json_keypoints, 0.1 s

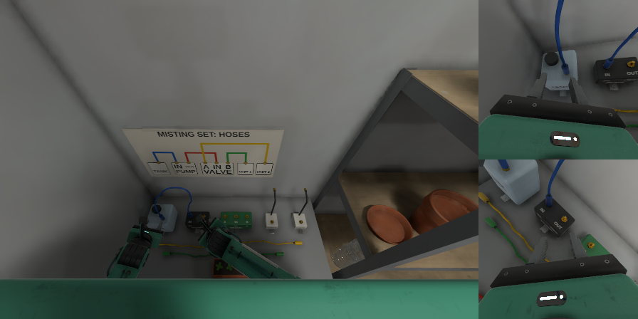R 427 146 902, 54 38 -75, 76 -60 25, 46. L 426 371 938, 76 15 -64, -10 -93 -34, 46. Base. Head 0 49. Camera 130 2 1705, 65 0 -76, 0 -100 0
{"right": {"points": [361.5, 100.4, 992.0, 401.9, 165.3, 893.9, 451.8, 126.1, 910.4]}, "left": {"points": [335.0, 352.8, 1014.7, 422.5, 340.5, 927.0, 429.0, 402.2, 949.9]}, "base": [0.0, 0.0, 0.000], "head": [0.001, 0.856]}

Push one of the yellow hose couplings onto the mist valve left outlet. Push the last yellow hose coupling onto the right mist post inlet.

{"right": {"points": [349.0, 75.5, 998.3, 399.2, 116.4, 892.0, 444.6, 77.5, 918.8]}, "left": {"points": [325.5, 342.8, 1019.6, 408.4, 350.7, 927.1, 418.6, 404.3, 964.5]}, "head": [0.004, 0.856]}
